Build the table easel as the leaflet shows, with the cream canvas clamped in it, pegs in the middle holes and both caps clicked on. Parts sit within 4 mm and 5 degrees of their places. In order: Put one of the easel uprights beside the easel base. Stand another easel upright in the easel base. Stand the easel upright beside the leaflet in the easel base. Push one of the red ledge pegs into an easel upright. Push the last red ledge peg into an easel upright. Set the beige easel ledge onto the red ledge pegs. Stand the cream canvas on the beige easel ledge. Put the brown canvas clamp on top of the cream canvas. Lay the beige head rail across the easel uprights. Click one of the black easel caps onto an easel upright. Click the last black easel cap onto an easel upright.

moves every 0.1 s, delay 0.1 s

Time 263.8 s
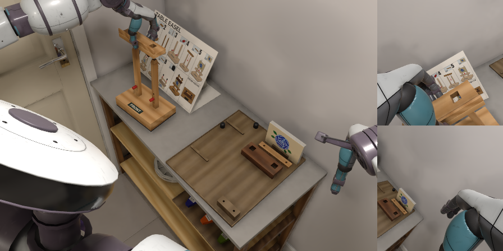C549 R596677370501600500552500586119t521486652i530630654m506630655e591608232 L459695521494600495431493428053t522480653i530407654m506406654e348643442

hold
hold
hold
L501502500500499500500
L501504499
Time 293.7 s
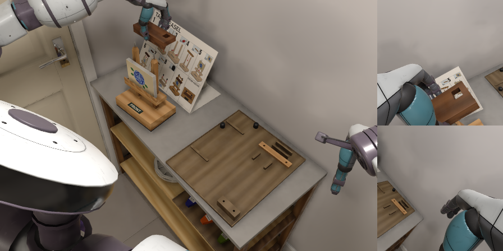C549 R596677370501600500552499586119t521486652i530630654m506630655e591608232 L469678514496600496431494428053t521479653i530406655m505405654e355642445

L476516517
L482534513
L487540510
L492535506
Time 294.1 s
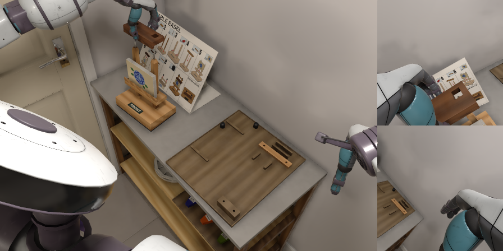C549 R596677370501600500552499586119t521486652i530630654m506630655e591608232 L460686521495600496431494428053t521479653i530406655m505405654e350644443

L494526503
L497515500
L499509499e498500499
hold
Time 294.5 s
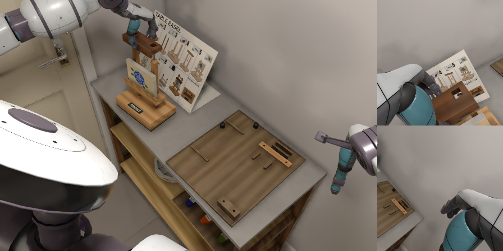C549 R596677370501600500552499586119t521486652i530630654m506630655e591608232 L458695522495600496431494428053t521479653i530406655m505405654e348649442

hold
hold
L500502500
L500505500t503471494m501510498
L500510500500499500500
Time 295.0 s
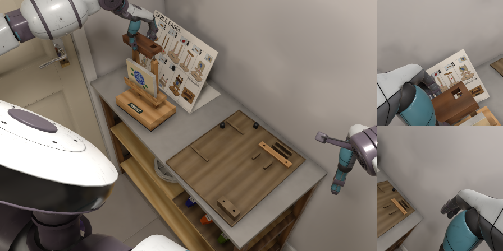C549 R596677370501600500552499586119t521486652i530630654m506630655e591608232 L458696522495600496431494428053t521479653i530406655m505405654e347649442

L500513499
L500515499
L500516499500500501500
L500515499
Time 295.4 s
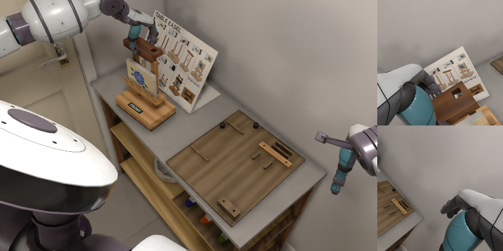C549 R596677370501600500552499586119t521486652i530630654m506630655e591608232 L458701522495600496432494427053t522479653i530406655m506405654e347650442

L500516499
L499517499
L499518499
L499518499e498503499
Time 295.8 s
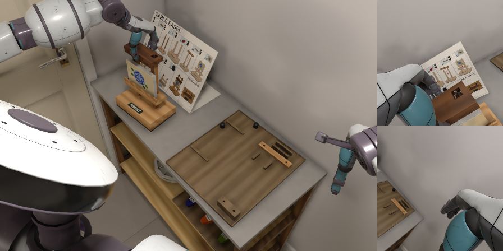C549 R596677370501600500552499586119t521486652i530630654m506630655e591608232 L458708521494600496432493427053t522479653i530406655m506405654e347653442

L499518499e498502499
L499514499
L500509499
L500505500
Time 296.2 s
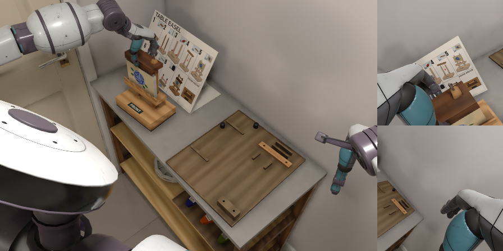C549 R596677370501600500552499586119t521486652i530630654m506630655e591608232 L457716521494600496432493427053t522479653i530406655m506405654e346654442

hold
hold
hold
hold
L500500499
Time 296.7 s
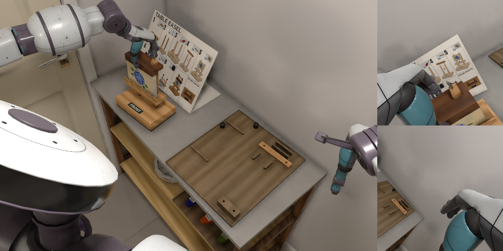C549 R596677370501600500552499586119t521486652i530630654m506630655e591608232 L457717521494600496432493427053t522479653i530406655m506405654e347655442

L500501499
L500503500
L499504500
L500504500
L500504500
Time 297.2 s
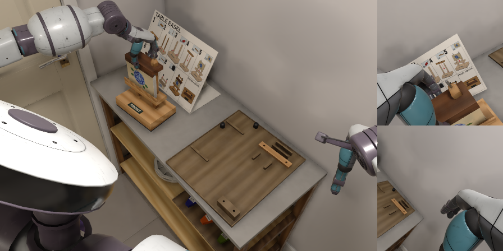C549 R596677370501600500552499586119t521486652i530630654m506630655e591608232 L457718521494600496432493427053t522479653i530406655m506405654e346655442

L500504499
L499505499
L500504500
L500504500
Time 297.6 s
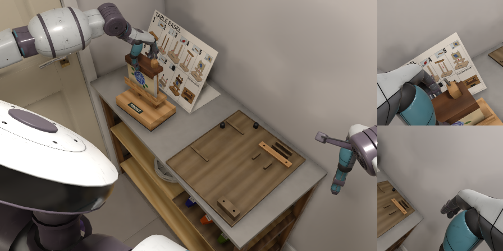C549 R596677370501600500552499586119t521486652i530630654m506630655e591608232 L457720521494600496432493427053t522479653i530406655m506405654e346656442

Lt504471494
L500503499
hold
L500500500
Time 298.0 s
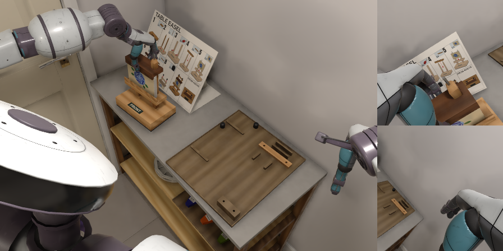C549 R596677370501600500552499586119t521486652i530630654m506630655e591608232 L457720521494600496432493427053t522479653i530406655m506405654e346656442

hold
hold
hold
hold
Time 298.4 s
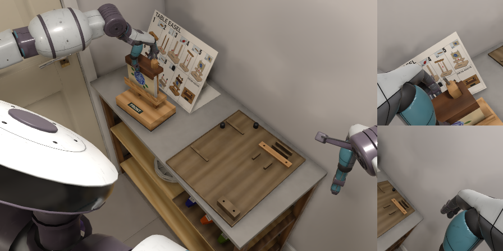C549 R596677370501600500552500586119t521486652i530630654m506630655e591608232 L457720521494600496432493427053t522479653i530406655m506405654e346656442

hold
Lt503474495i499517497m500508498
Lt501488498i499508499m500504499
Lt500501500i501500500m500500501
Li500499500m500499500
Lm500499500
Lt501500500i500499500m500499499
Lt500501500i500498500m500498500
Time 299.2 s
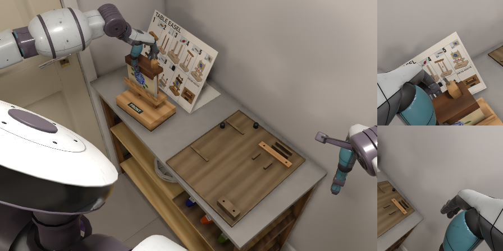C549 R596677370501600500552499586119t521486652i530630654m506630655e591608232 L457720521494600496432493427057t522482653i530404655m506404655e346656442

Lt500505500i500494500m500494500
Lt499508500i500492500m500493500
Lt499505500i500495500m500495500
hold
